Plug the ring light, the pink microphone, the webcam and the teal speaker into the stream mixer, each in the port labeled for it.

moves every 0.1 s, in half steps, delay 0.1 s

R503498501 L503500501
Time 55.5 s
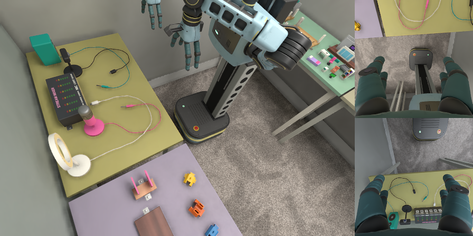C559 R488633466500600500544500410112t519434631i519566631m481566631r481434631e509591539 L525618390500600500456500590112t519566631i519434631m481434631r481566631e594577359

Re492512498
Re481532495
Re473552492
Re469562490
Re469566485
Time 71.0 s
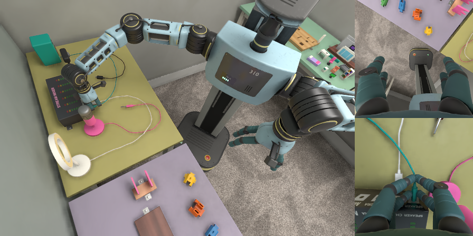C559 R428695374509599506556500417000t519498631i519507632m481512630r481490630e471624427 L576617297500600500413500550112t519566631i519434631m481434631r481566631e649577309

R495500498
R501500502
R506500503
R506500503
hold
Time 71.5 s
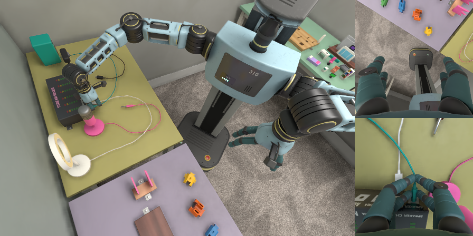C559 R428695374508600505556500417000t519498631i519507632m481512630r481489630e471624429 L575618296500600500413500550112t519566631i519434631m481434631r481566631e649577309

hold
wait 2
R503498501t500525482i500462470m500465476r500534476
R500498500t500511492i500478485m500479489r500520489
Rt500492499i500501497m500498499r500501499
R500498500t500486500i500510499m500505501r500494501
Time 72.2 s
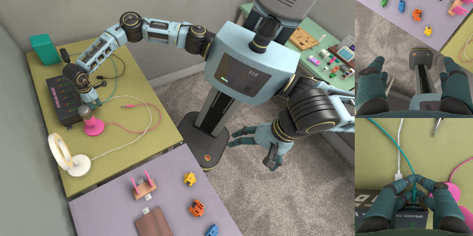C559 R428695374507600505556500417000t519497631i519507632m481512630r481489630e472624430 L575618296500600500413500550112t519566631i519434631m481434631r481566631e649577309

Rt500486501i500512500m500506501r500493501
R500496500t500492501i500512501m500505501r500494501
R503488501i500505501m500503501r500497501
R506478503i500501500m500501500r500500501
R515462506i500499500r500501500
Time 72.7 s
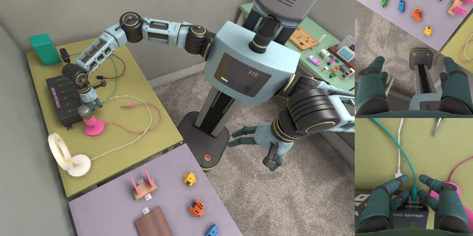C559 R428695374508600505556500417020t519483631i519518631m481518631r481482631e472624430 L575618296500600500413500550112t519566631i519434631m481434631r481566631e649577309

R523450508t500496500i500503500m500504500r500497500
R532454507500504500500
R543468510500508500500m500503500
R565486514500514500500r500498500
R586496518500518500500
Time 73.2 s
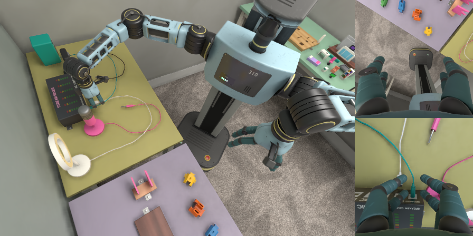C559 R432687376507600505555500416026t519479631i519521631m481521631r481480631e472622435 L575617296500600500413500550112t519566631i519434631m481434631r481566631e650577309

R609502521500522500500
R624504524500526500500
R631506525500528500500
R634506526500528500500
R623506523500526500500
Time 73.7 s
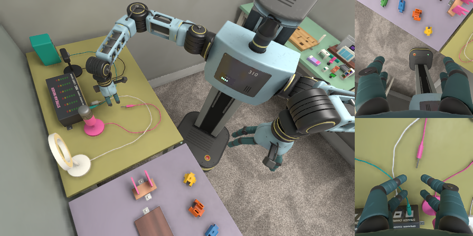C559 R452688379506600504542501409026t519479631i519521631m481521631r481479631e477623448 L575617296500600500413500550112t519566631i519434631m481434631r481566631e649577309

R608504520500522500500
R582502516499516498500
R558502513499512498500
R534502508
hold
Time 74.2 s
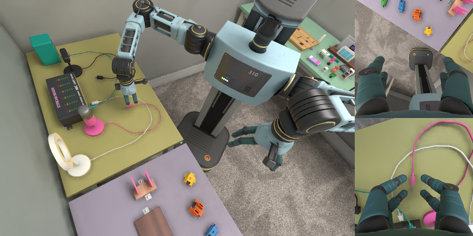C559 R471689383506600502528500404026t519479631i519521631m481521631r481479631e481622456 L575618296500600500413500550112t519566631i519434631m481434631r481566631e649577309

hold
hold
hold
R503508501t500502500i500496499m500496499r500505499
R501520502500502500500t500511496i500483494m500483494r500517494
R499540503500504500500t500504499i500494498m500494498r500507498
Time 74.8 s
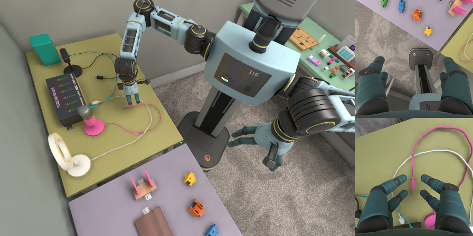C559 R473690384507600502527500404023t519480631i519519631m481520631r481481631e482622457 L575618296500600500413500550112t519566631i519434631m481434631r481566631e649577309

R497554504t500511496i500483494m500483494r500517493
R497558504500504500500t500500501i500499501m500499501r500501501
R499554503t500496502i500507503m500507503r500492503
R502544503m500510504
R502534503i500508503
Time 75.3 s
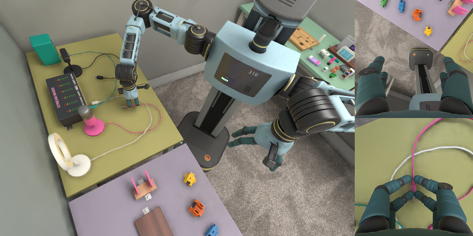C559 R472700384507600502525500403011t519485630i519512629m481512629r481488629e481623455 L575618296500600500413500550112t519566631i519434631m481434631r481566631e649577309

R504522503
hold
R503502501
Rt500504500i500495500m500496500r500504500
hold
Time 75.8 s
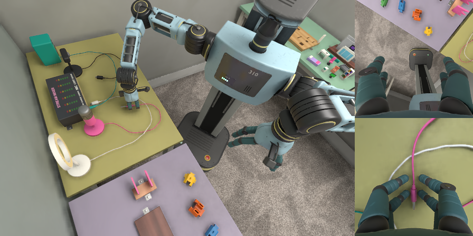C559 R472703384507600502524500403018t519483631i519517631m481516631r481483631e480623454 L575617296500600500413500550112t519566631i519434631m481434631r481566631e649577309

R501502502t500504500i500495500
Rt500504500i500495500m500496500r500504500
Rt500504500i500495500m500496500r500504500
Rt500504500i500495500m500496500r500504500
Rt500504500i500495500m500501500r500499500
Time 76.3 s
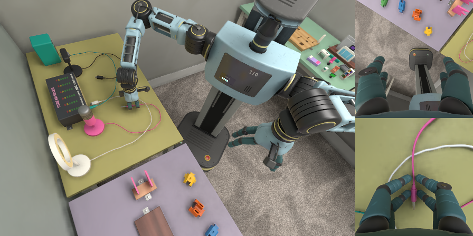C559 R472703384507600502524500403004t519489631i519509631m481513631r481486631e480623454 L575618296500600500413500550112t519566631i519434631m481434631r481566631e649577309

Rt500504500i500495500
Rt500504500i500495500
Rt500505500i500494499
Rt500506499i500494499
Rt500507499
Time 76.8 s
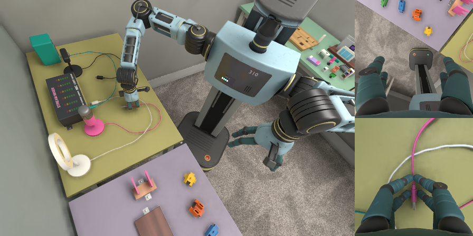C559 R472703384507600502524500403000t519492632i519506632m481513631r481486631e480623454 L575618296500600500413500550112t519566631i519434631m481434631r481566631e649577309

Rt500508497i500488495m500493498r500507498
Rt500519489i500471482m500476488r500524488
Rt500528481i500459467m500463475r500537475
Rt500530478i500456462m500461471r500540471
Rt500529479
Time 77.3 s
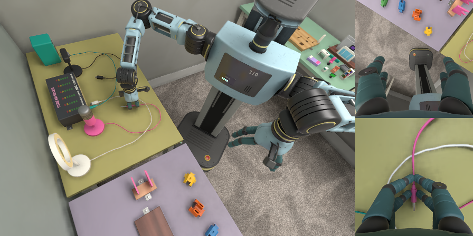C559 R472703384507600502524500403000t519495631i519506633m481511630r481488630e480623454 L575618296500600500413500550112t519566631i519434631m481434631r481566631e649577309

R503502501r500538472
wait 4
R503492501
R501478502
R496450505
R489428509
R477428515500496500500
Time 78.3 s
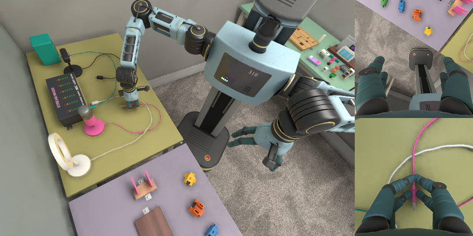C559 R472701384507600502524500403000t519497630i519506633m481511630r481489630e481623455 L575618296500600500413500550112t519566631i519434631m481434631r481566631e649577309

R459442525500492500500t500527481e514504520 Le499500498
R435464539500486500500
R410482553500480500500
R391494564500478500500
R379498570501476502500
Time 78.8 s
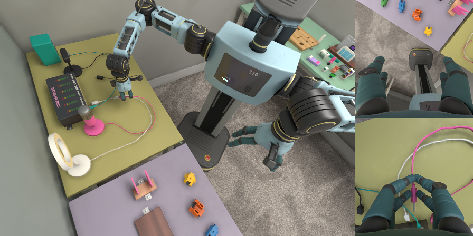C559 R460690391507600502532500405000t519497630i519506633m481511630r481489630e484623460 L575618296500600500413500550112t519566631i519434631m481434631r481566631e649577309

R376500572501476502500
R377500571501476502500
R392500561501476502500
R408502549501478502500
R425512533
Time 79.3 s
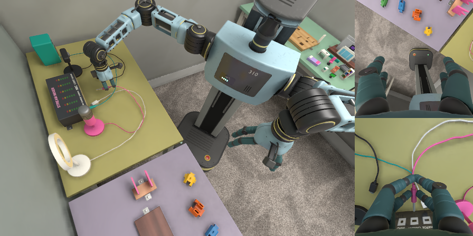C559 R438691403508600503545499411000t519497630i519506633m481511630r481489630e483622459 L575618296500600500413500550112t519566631i519434631m481434631r481566631e649577309

R435522518502492503500
R447526504
R461526497
R478518494
hold
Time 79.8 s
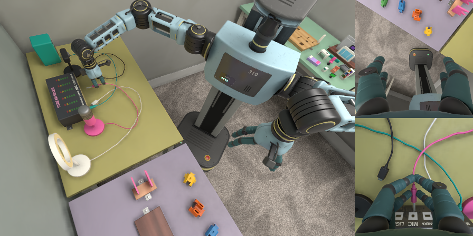C559 R425694407507600504551500414000t519497630i519506633m481511630r481489630e479623453 L575618296500600500413500550112t519566631i519434631m481434631r481566631e650577309

hold
hold
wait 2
R496498497
R491496496501500497500
R484494493502500495500
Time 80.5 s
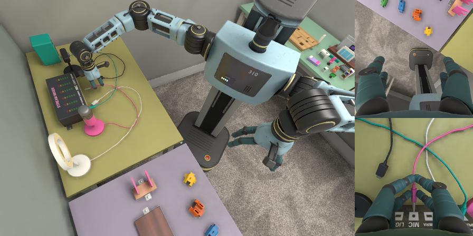C559 R424696406506600504551500414000t519497630i519506633m481511630r481489630e478623450 L575617296500600500413500550112t519566631i519434631m481434631r481566631e650577309

R483494491
R482496489503500496500
R482498489
R481498487
R478498485
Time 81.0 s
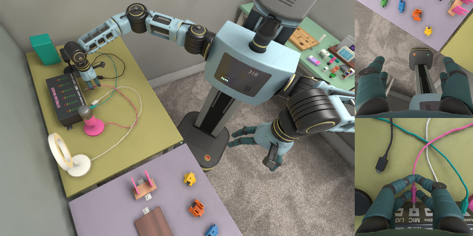C559 R420695404509599505551500414000t519497630i519506633m481511630r481489630e476623445 L575618296500600500413500550112t519566631i519434631m481434631r481566631e650577309

R472498483
R471498482
R469498481
R466500480
R469500481499500503500
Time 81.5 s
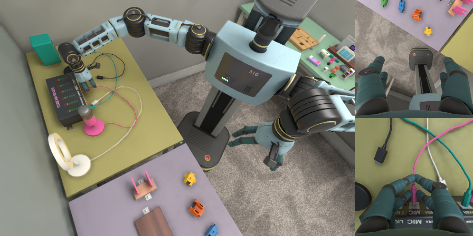C559 R416695402510599506551500414000t519497630i519506633m481511630r481489630e473624438 L576617296500600500413500550112t519566631i519434631m481434631r481566631e649577309

R470500483
R479500487
hold
R490502494
R496502497
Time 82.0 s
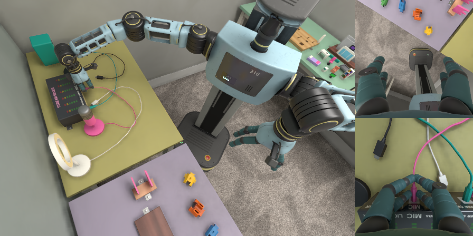C559 R413695400510599506551500414000t519497630i519506633m481511630r481489630e472625432 L576617297500600500413500550112t519566631i519434631m481434631r481566631e649577309

R501502502
R506502503
R506500503
hold
hold
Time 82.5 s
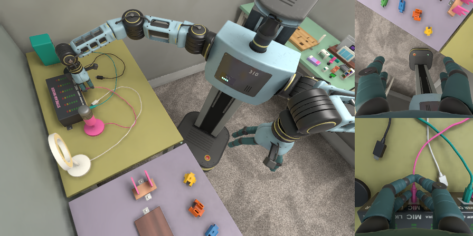C559 R413695400509599506551501414000t519497630i519506633m481511630r481489630e473625436 L575618296500600500413500550112t519566631i519434631m481434631r481566631e649577309

hold
hold
R503500501t500524483i500460467m500464475r500535475
R500500500t500510493i500478484m500479489r500521489
Rt500493499i500502496m500498499r500502499
Rt500487501i500512499m500506501r500494501
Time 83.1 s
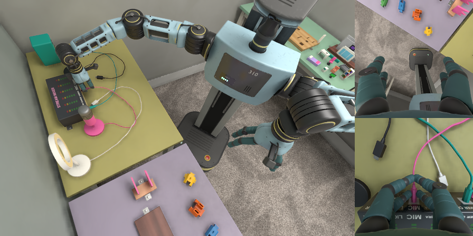C559 R413695400509599506551500414000t519495630i519505632m481511630r481488630e473624436 L575618296500600500413500550112t519566631i519434631m481434631r481566631e650577309

Rt500488501i500513500m500506501r500494501
R501498502m500506501r500494501
R503486501i500504501m500503501r500497501
R507474501i500501500m500501500r500499500
R513460499m500499500r500501500
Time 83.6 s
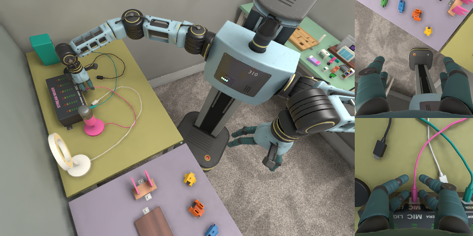C559 R413695400509599506551500414019t519483631i519518631m481518631r481482631e473624436 L575618296500600500413500550112t519566631i519434631m481434631r481566631e650577309

R518452499t500494501i500506500m500506500r500494500
R518458495500494500500t500494500 L503500501
R519472489500486500500
R523488480498476501500
R530496472498468501500
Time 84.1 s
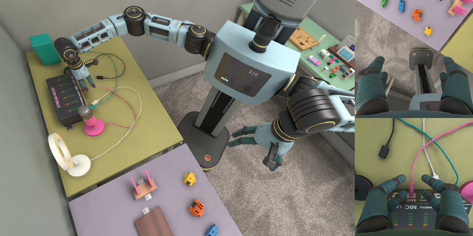C559 R416688399508599506554500416030t519477631i519523631m481523631r481477631e474623440 L575618296500600500413500550112t519566631i519434631m481434631r481566631e650577309

R538500462497460502500
R543504458497456502500
R542506456497458502500
R539506460497462502500
R531504469497472502500
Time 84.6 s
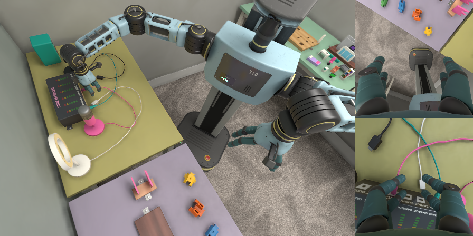C559 R423689391505600506576500435031t519476631i519524631m481524631r481476631e474623441 L575618296500600500413500550112t519566631i519434631m481434631r481566631e650577309

R522502478498480501500
hold
hold
hold
hold
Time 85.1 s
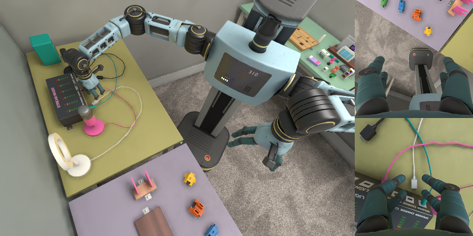C559 R426689388504600506582500442031t519476631i519524631m481524631r481476631e474623442 L575618296500600500413500550112t519566631i519434631m481434631r481566631e649577309

R503508501t500504501i500496500m500496500r500504500
R504520500t500506499i500489497m500489497r500511497
R504538500500498500500t500503500i500497500m500496500r500504500
R503552498t500508498i500488497m500488497r500511497
R503556498t500499501i500503501m500502501r500498501
R503552501r500497501
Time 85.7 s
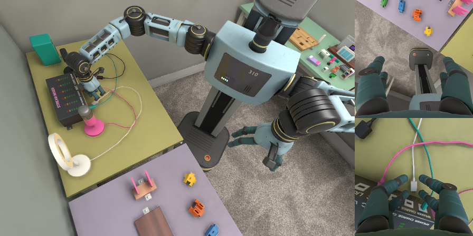C559 R426694388504600506582500443018t519482630i519516630m481516630r481483630e474624441 L575618296500600500413500550112t519566631i519434631m481434631r481566631e650577309

R503544501
R503534501498500501500
R503522501m500502500
hold
hold
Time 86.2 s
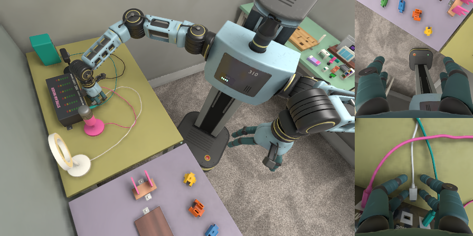C559 R426703387504600505582500443023t519480631i519520631m481519631r481481631e474625439 L575618296500600500413500550112t519566631i519434631m481434631r481566631e650577309

Rt500506499i500495500m500496500r500505500
hold
R503502501t500506500i500495500m500496500
Rt500504500i500495500m500495500r500505500
Rt500504500i500495500m500495500r500505500
